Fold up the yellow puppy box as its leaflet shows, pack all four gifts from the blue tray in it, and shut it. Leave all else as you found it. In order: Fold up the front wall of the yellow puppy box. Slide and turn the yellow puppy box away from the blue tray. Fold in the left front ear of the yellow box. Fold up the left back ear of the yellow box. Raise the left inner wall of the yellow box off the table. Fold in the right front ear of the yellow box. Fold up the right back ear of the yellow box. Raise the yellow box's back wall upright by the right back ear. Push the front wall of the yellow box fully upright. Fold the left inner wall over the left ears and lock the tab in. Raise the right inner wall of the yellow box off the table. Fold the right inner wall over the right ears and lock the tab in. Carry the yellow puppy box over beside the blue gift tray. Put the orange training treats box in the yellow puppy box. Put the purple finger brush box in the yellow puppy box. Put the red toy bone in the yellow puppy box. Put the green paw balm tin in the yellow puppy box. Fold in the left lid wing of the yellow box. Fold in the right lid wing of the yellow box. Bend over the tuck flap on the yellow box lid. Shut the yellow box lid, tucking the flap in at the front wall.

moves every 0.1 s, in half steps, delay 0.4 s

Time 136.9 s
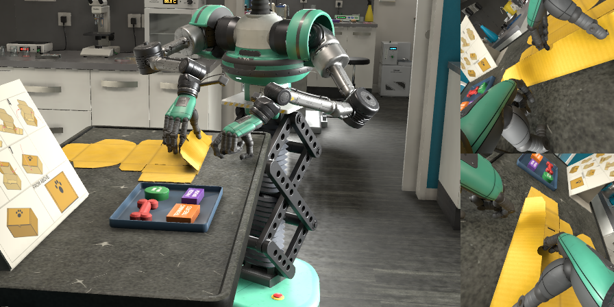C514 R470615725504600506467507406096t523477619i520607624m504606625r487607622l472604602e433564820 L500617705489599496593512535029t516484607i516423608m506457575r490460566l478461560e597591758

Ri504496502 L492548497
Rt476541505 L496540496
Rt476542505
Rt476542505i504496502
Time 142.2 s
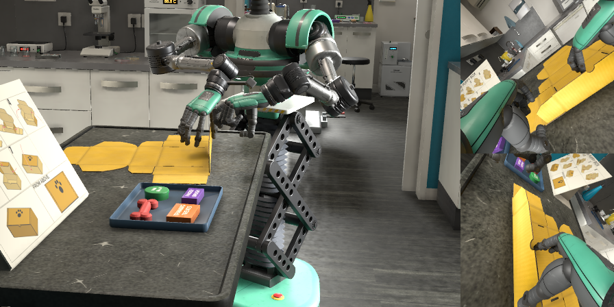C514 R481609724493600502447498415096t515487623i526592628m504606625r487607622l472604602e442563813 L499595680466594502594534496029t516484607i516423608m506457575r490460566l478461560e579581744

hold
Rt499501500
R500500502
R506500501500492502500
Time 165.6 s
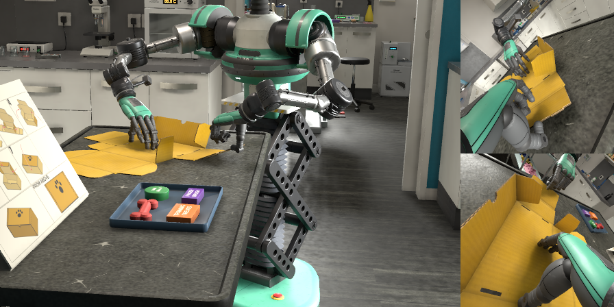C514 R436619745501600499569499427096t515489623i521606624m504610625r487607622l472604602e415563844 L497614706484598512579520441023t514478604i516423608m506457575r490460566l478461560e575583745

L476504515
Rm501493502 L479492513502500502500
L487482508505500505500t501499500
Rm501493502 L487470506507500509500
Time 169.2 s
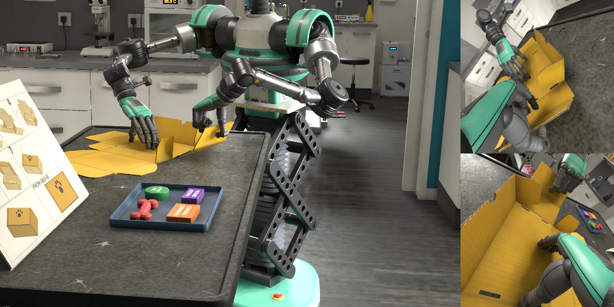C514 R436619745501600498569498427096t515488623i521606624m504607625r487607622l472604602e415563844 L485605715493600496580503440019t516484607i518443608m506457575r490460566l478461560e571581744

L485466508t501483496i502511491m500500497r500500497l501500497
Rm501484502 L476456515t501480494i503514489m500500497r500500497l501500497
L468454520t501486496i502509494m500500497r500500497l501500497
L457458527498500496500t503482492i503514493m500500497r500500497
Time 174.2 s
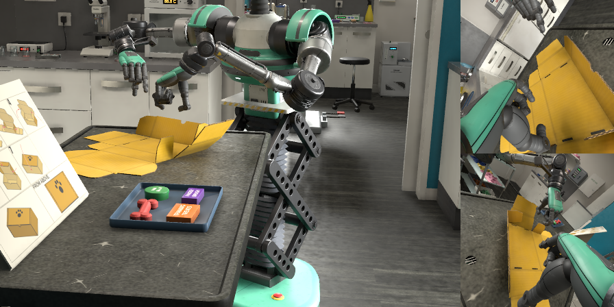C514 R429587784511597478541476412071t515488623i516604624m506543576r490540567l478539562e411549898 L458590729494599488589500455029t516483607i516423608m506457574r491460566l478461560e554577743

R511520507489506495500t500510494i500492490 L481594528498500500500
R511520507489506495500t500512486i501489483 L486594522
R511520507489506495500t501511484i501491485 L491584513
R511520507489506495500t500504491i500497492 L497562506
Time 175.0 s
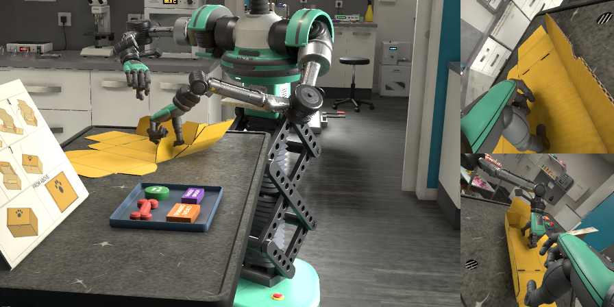C514 R432593786513593466534464413031t516515610i516578609m506543574r490541566l478539560e414549905 L452619736494599488589500455029t516483607i516423608m506457574r491460566l478461560e554588750

R506524501491504495500t500499499i500501499m500500501r500500501l500499500 Li500499502
R505524495491502495500
R505528489492502497500l500500501 Lt499501500i499498502
R502530484490500497500t500499500 Li499498503
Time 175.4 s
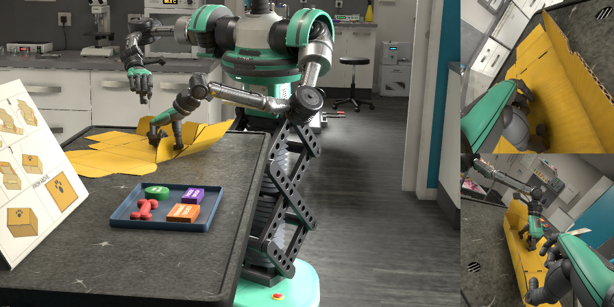C514 R435597787514590458529456415027t516518607i516576607m506544574r490540566l479539559e416548909 L452621736493599487589501455028t516483606i516423606m506457574r491460566l478461560e554589751

R500532482490498497500
R500530480492498497500 Lt499501501
R500530480492498497500 Li499497503
R502530480490498497500 L504516500
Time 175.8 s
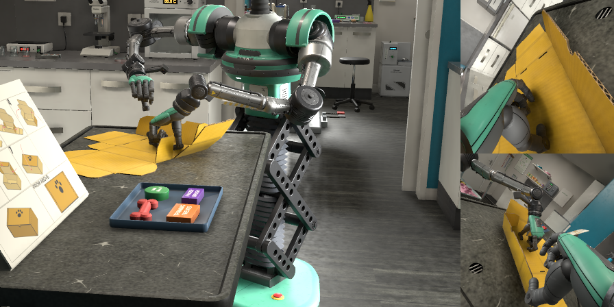C514 R436603785516587452527450418028t516517607i516577607m506543575r490540566l478539560e416550908 L452620736493599487589501455028t516483607i516424606m506457574r491460566l478461560e554589751

R500524486492498497500 Li499496503
R499512492 Lt499501500
R500502496 Li499496503
Li499495503
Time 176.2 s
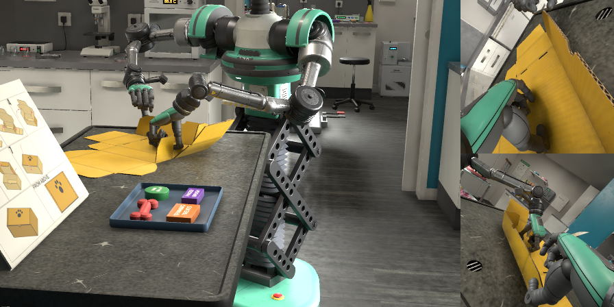C514 R437609782519583447527444421028t516516607i516577607m506543575r490540567l478539560e414556904 L452620736492599487589501455028t516483607i516424607m506457574r491460566l478461560e555589751

hold
hold
hold
Li499495503
R500502496
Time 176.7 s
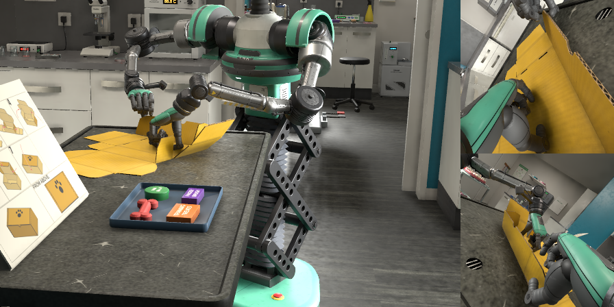C514 R437610781519582446527443423028t516516607i516577607m506543575r490540567l478539560e414558903 L452620736492599488589502455028t516483607i516423607m506457574r491460566l478461560e555589751

Lt500502500i499494503
hold
Li499494504
hold
R496498496
R483488478500496500500
R469480457500492500500 Lt501501500i499493504
R464480448500490500500
R468490451500488500500 Lt501500500
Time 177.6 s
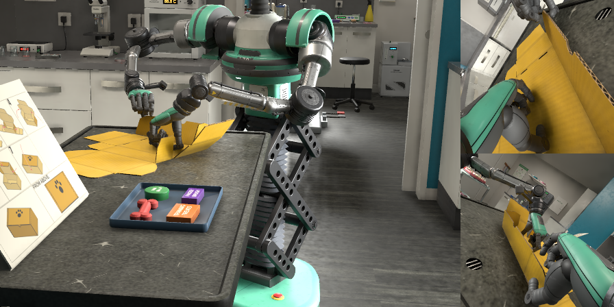C514 R437610780519582446527443423028t516516607i516577607m506543575r490540567l478539560e414558903 L452620736492599488589502455029t515484607i516423607m506457574r491460566l478461560e555589751

R479496460500482500500
R490498467500478500500
R494498468500476500500
R498500468500476500500t499501499
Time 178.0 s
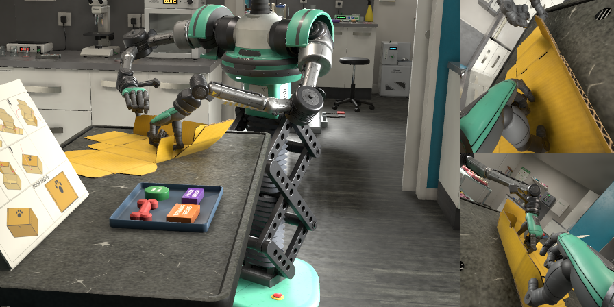C514 R432607773522582447531443424029t516516607i516577607m506543575r490540567l478539560e412561895 L452620736492599488589502455030t516485607i516423607m506457574r491460566l478461560e555589751

R502500470500476500500
R509502471500476500500 Lt501499499
R513500472500476500500
R517500472500476500500 Li499493503
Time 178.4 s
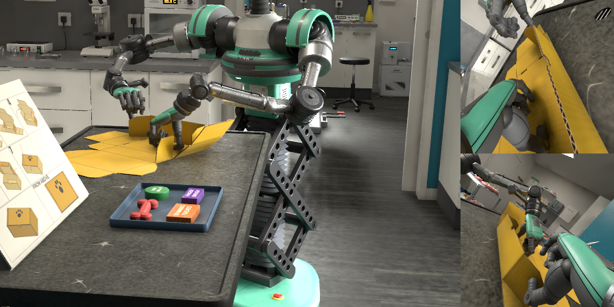C514 R431607767529582450541443429029t517516607i516577607m506543575r490540567l478539560e411564888 L452620736492599488589502455030t516484607i516423607m506457574r491460566l478461560e555589751

R533494474500476500500t499500500 Lt499500500
R550490476500474500500
R565490490500476500500
R569492504500478500500 Lt500501500i499492504
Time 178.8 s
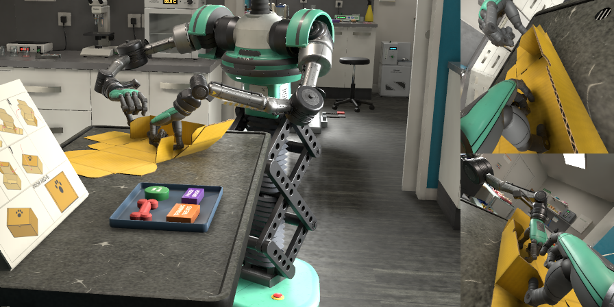C514 R433607761538582457553443438028t516517607i516577607m506543575r490540567l478539560e411568875 L452620736492599488589502455028t517483607i516423607m506457574r491460566l478461560e555589751

R564500515500486500500
R554506518
R543514519
R530514517
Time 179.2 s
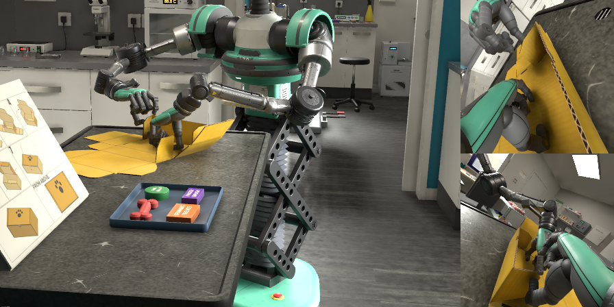C514 R444605758544582464563443448028t515516607i516577607m506543575r490540567l478539560e411570868 L452620736492599488589502455028t516483607i516423607m506457574r491460566l478461560e555589751

R515510508t501500500
R500502500
R471490489
R446474484t501500500
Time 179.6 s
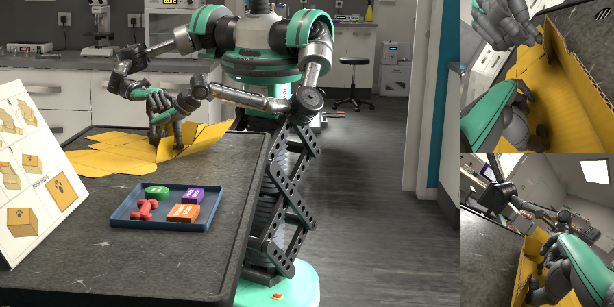C514 R454606762546582465565443451028t515517607i516577607m506543575r490540567l478539560e411571871 L452620736492599488589502455029t516483607i516422607m506457574r491460566l478461560e555589751

R438444487e491472489
R439424493502500502500
R423444497506502513500
R403482497509504523500
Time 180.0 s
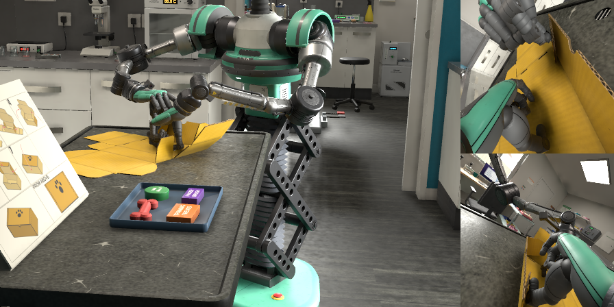C514 R452606762546582465565442451028t516517607i516577607m506543575r490540567l478539560e411570870 L452620736492599488589502455029t516483607i516422607m506457574r491460566l478461560e555589751

R389508495511504529500 Li499493504
R390516491514504531500e496470468
R404532471515504528500e501476443
R417552449517502526500e512486416
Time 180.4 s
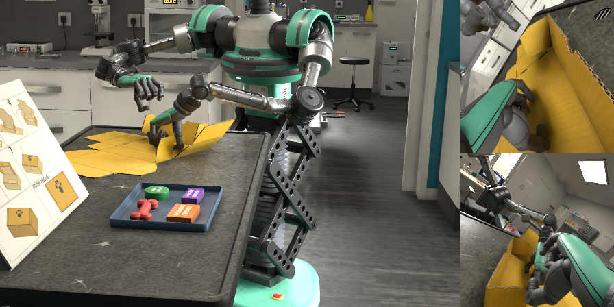C514 R441594761543584466567445450028t516517607i516577607m506543575r490540567l478539560e410565869 L453620736492599488589502455029t516484607i516422607m506457574r491460566l478461560e555589751

R430568434519500524500e527496390
R433572431517500524500e540496380
R447578442515500522500
R461586456512500517500
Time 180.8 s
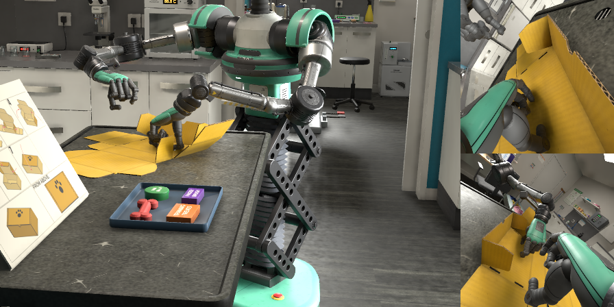C514 R417599758523594474575466443028t516517607i516577607m506543575r490540567l478539560e410559858 L452620736492599488589502455029t516484607i516422607m506457574r491460566l478461560e555589751

R479576474
R491560489 Li499493505
R496534496500502504500
hold
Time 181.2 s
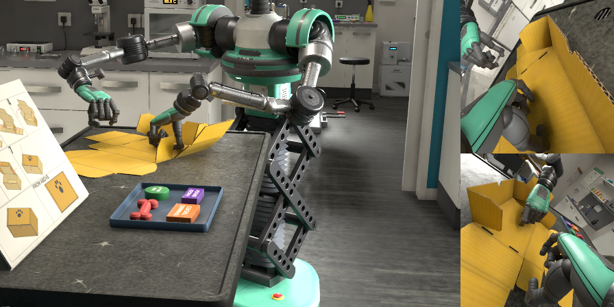C514 R405613747509599486579484441028t516517607i516577607m506543575r490540567l478539560e420560835 L452620736492599488589502455029t516484607i516422607m506457574r491460566l478461560e555589751

R500508498 Li499492504
hold
hold
R505508493
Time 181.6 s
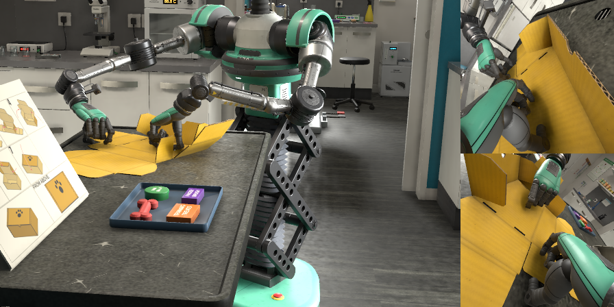C514 R403622745505599487579488440028t516517607i516577607m506543575r490540567l478539560e424562830 L452620736491599488589502455029t516484607i516423608m506457574r491460566l478461560e555589751

R511508487t499499500 Li499492503
R516508484
R518508484
R515508488
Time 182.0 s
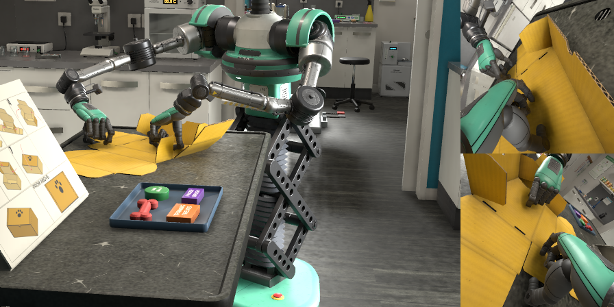C514 R403622745504599488579489440028t516517607i516577607m506543575r490540567l478539560e423562830 L452620736491599488589502455029t516484607i516423608m506457574r491460566l478461560e555589751

R513506488
R511502491
R511496491498498496500t500503499
R511488491495498493500t500504499
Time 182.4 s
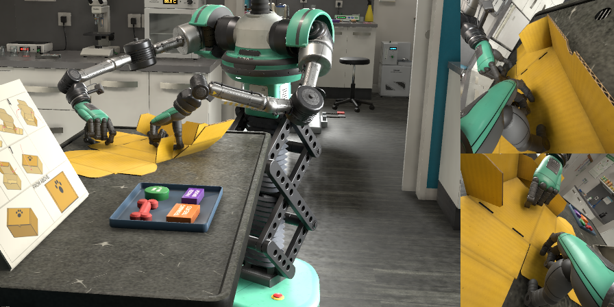C514 R404622744504599488579489439031t516514607i516577607m506543575r490540567l478539560e424562829 L452620736492599488589502455029t516484607i516423608m506457574r491460566l478461560e555589751

R511480491493498491500t499505498
R513474490493498489500t499506497 Li499491503
R517472488493498489500t499507497
R518470486488498483500 Li499490504
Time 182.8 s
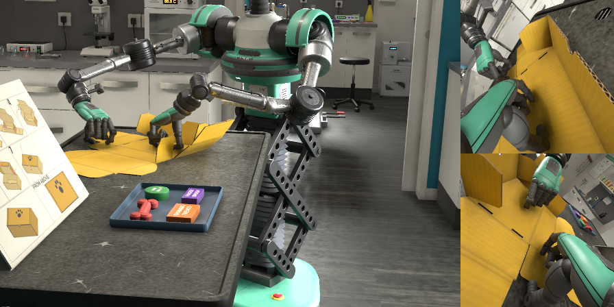C514 R404621743506599487579488440032t516513608i516577607m506543575r490540567l478539560e423562830 L452620736492599488589502455029t516484607i516423607m506457574r491460566l478461560e555589751

R518474486486498482500
R504490498495500493500t500505497
R489508509507500507500
R483534510514500516500t501503498
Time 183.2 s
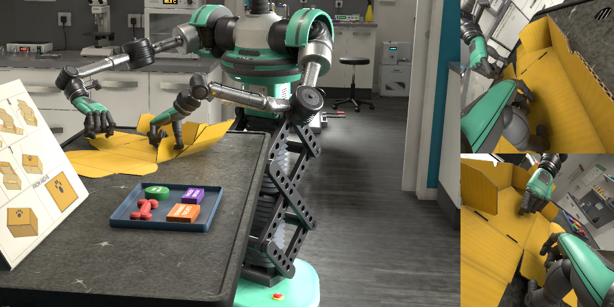C514 R405616743511598483578481441030t515515608i516577607m506543575r490540567l478539560e423561831 L452620736492599488589502455029t516484607i516423607m506457574r491460566l478461560e555589751

R487550508514500518500t501498500
R496548500t501496502
R500532498505500505500 Li499494504
R509514489t500497501
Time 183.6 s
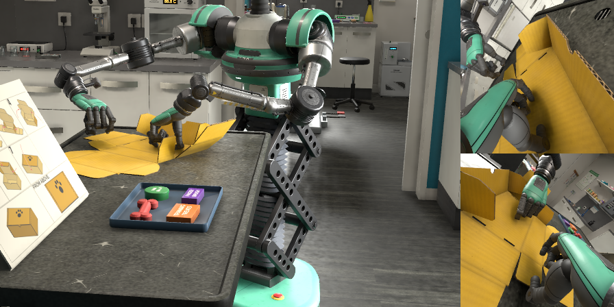C514 R404616744511598483578481441024t515521605i516577607m506543575r490540567l478539560e422561831 L453620736491599488589502455030t516484607i516421607m506457574r491460566l478461560e555589751

R518504484
R516494484500500496500
R509486491497500494500e496492502
R501474494493500491500e491488507 Li499494504
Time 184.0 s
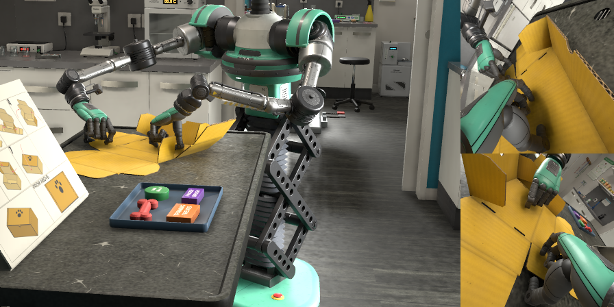C514 R404622744505599487579488440027t516517607i516577607m506543575r490540567l478539560e424562830 L453620736491599488589502455030t516484607i516421607m506457574r491460566l478461560e555589751

R504468496491500489500
R504470496490500485500
R505474493488500483500
R503480494488500481500
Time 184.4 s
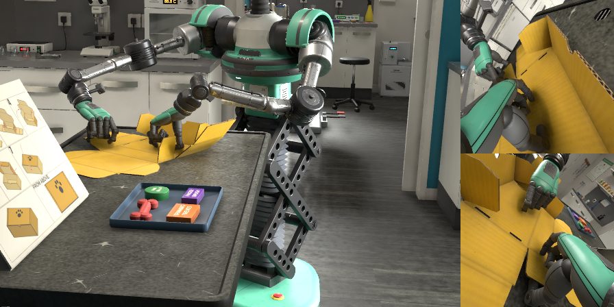C514 R406620742508599485579485440029t516516607i516577607m506543575r490540567l478539560e423561830 L452620736491599488589502454029t516484607i516422607m506457574r491460566l478461560e555589751

R505482493486500484500
R503486490482502486500
R502488484478504488500
R502492480477506489500
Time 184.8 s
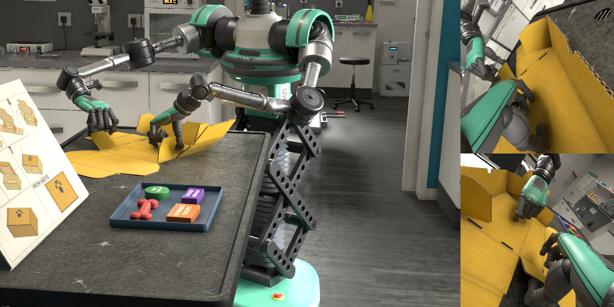C514 R408615741517596478577473442029t516516607i516577607m506543575r490540567l478539560e422561831 L452620736491599488589502455029t516484607i516422607m506457574r491460566l478461560e555589751

R505492477477506489500
R517488470485504494500
R530482462 Li499494504
R543486453502500504500t500501499
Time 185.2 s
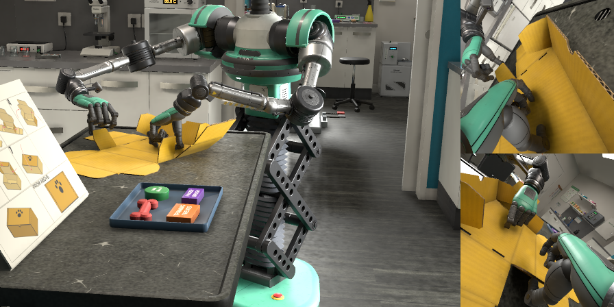C514 R409611738525591466573459445029t516516607i516577607m506543575r490540567l478539560e422563832 L452620737491599488589502455029t516484607i516422607m506457574r491460566l478461560e555589751

R544500450507500509500
R547520452514500518500
R545536458519500526500t499500500
R540550465521500528500
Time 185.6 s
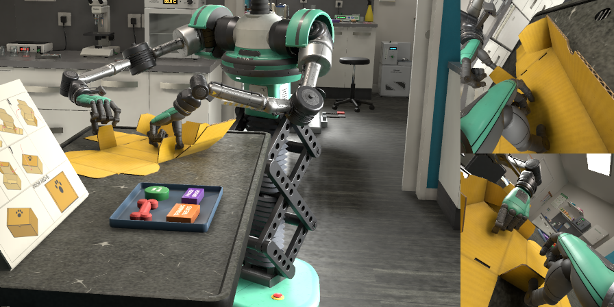C514 R414608732528586458570452447029t516516607i516577607m506543575r490540567l478539560e423566832 L452620737491599488589502455029t516484607i516422607m506457574r491460566l478461560e555589751

R529554472519500526500
R516540482512500517500
R503518492505500507500
R496504498
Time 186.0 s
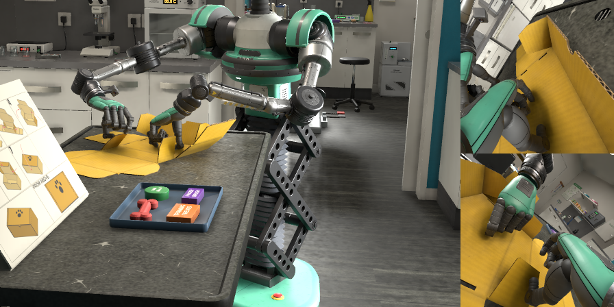C514 R423614723513594469576470443028t516517607i516577607m506543575r490540567l478539560e429563824 L452620737491599488589502455029t516484607i516422608m506457574r491460566l478461560e555589751

Rt500499500
hold
Rt501499500
Li499494503
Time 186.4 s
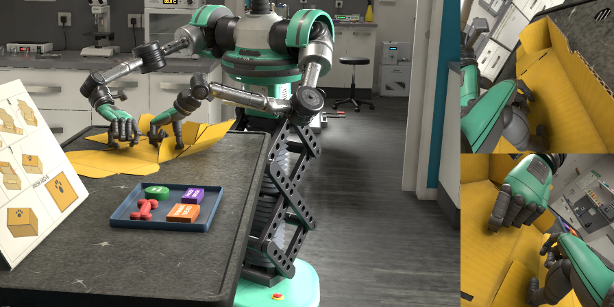C514 R425619721506596474578479441028t515517607i516577607m506543575r490540567l478539560e433563820 L452620737491599488589502455029t516484607i516422608m506457574r491460566l478461560e555589751

hold
hold
R498504498
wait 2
Li499495504
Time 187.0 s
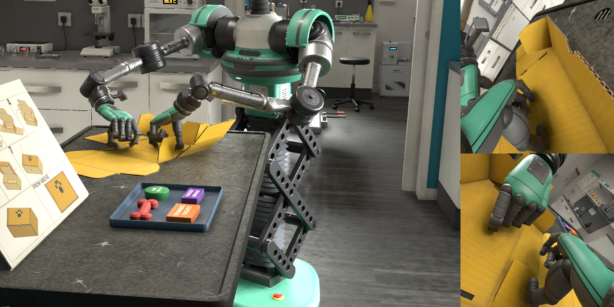C514 R425619721506596474578479441028t516517607i516577607m506543575r490540567l478539560e432563820 L452620736491599488589502455029t516484607i516422607m506457574r491460566l478461560e555589751

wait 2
R491484505500498498500t501505500i501495501
R482468514500496498500
R470462522i500495500e472480521
R465474524502498502500t500503500i500495500e474480519
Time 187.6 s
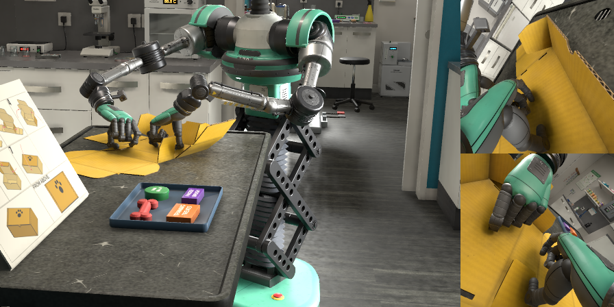C514 R425619721506596474578479441028t516516607i516577607m506543575r490540567l478539560e433563820 L452620737491599488589502455029t516484607i516422607m506457574r491460566l478461560e555589751

R460486523505500505500i500495500
R462496521509500509500i501495500
R466502518509500511500t501503500i501495500
R472506515509500511500t501504500i501495500
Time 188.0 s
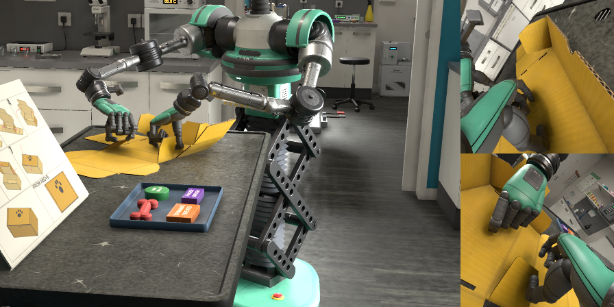C514 R421613724507596474579478443021t517521607i517571608m506543575r490540567l478539560e428560824 L452620737491599488589502455029t516484607i516422608m506457574r491460566l478461560e555589751

R477510511509500511500t500504500i500495500
R483510506512500513500t500504500i500495500
R486508504512500513500t500504500i500495500
R488506503509500511500t501504500i501495500
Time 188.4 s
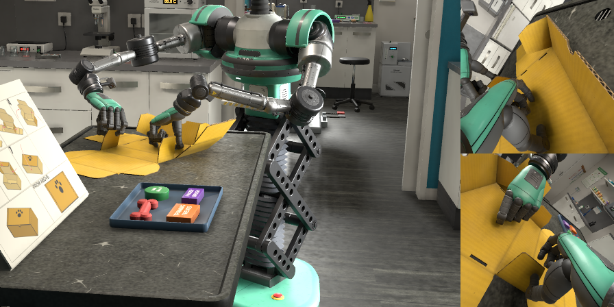C514 R414612729501598478580486442015t517524607i518565608m506543575r490540567l478539560e426558825 L452620737491599488589502455029t516484607i516422608m506457574r491460566l478461560e555589751

R490504503t500504500i501494500 Li499495503
R492504503t500504500i501494500
R492502501502500500500t500504499i501495499
R494502501t500501498i500498498m500500499r500500499l501500499
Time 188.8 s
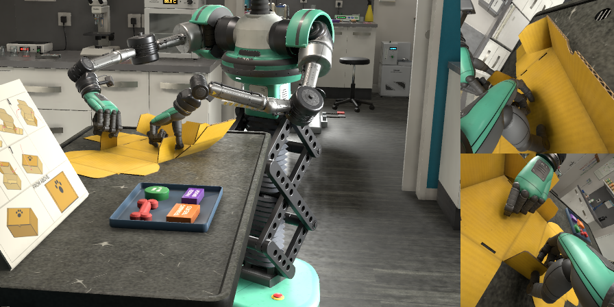C514 R411613731494599485581496441007t517529607i518560608m506543575r490540567l478539560e427556823 L452620737491599488589502455029t516484607i516422608m506457574r491460566l478461560e555589751

Rt501507496i501494495m500500497r500500497l501500498
Rt501513492i502489491l501500497
Rt502517490i503486490m500500497r500500497
Rt501513492i502489492m500500497r500500497l501500497
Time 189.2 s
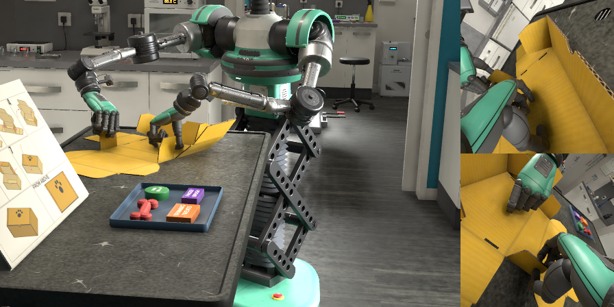C514 R409614732491599487581500441000t518534607i519552608m506543574r490540567l478539560e428556822 L452620737491599488589502455029t516484607i516422607m506457574r491460566l478461560e555589751

Rt502516492i503486492m500500497r500500497
Rt502516491m500500497r500500497l500500498
Ri503486491m500500497r500500497l500500498
Rt502517489i503486489m500500497l500500498
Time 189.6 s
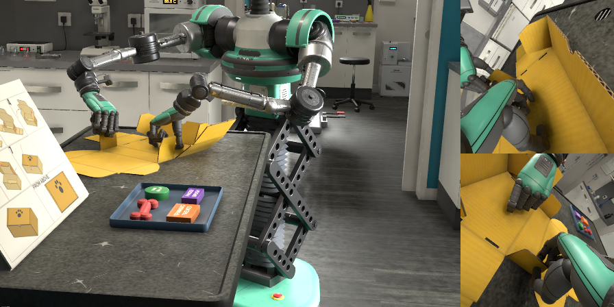C514 R409614732491599487581500441000t518536605i520550605m506544572r490540563l479539557e428556822 L452620737492599488589502455029t516484607i516422607m506457574r491460566l478461560e555589751

R498500500498500502500t503519488i504484488m500500497r500501497l500501498
R498496504496500502500m500500497
R503486512491500507500m500500497l500501499 Lt499500500
R513478521485500512500m500500497r499501499l500501499
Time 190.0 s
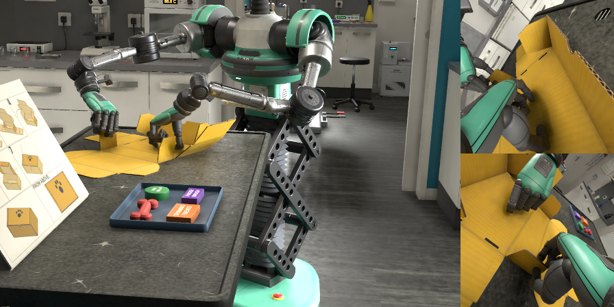C514 R409614732491599487581500441000t518536606i520550606m506545569r490540559l479539554e428556822 L452620737491599488589502455029t516484607i516422607m506457574r491460566l478461560e555589751

R519476528478498517500 Li499495504
R522482530474498517500t502521486i504482485m500500498r500501499l500501499e447492595
R521488528472500519500
R521492526470500520500 Lt501500500
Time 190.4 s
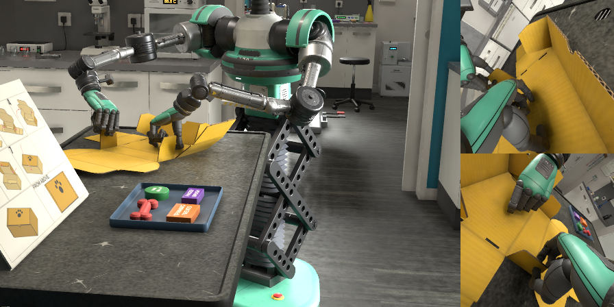C514 R410612733488598483581500442000t518536606i519550607m506545566r490541557l479540552e420556832 L452620736491599488589502454029t516484607i516422607m506457574r491460566l478461560e555589751

R523496523470498520500t503522486i505481484m500500499r499501499
R523498523470498520500 Li499497504
R521502524472498519500
R521506526472498519500
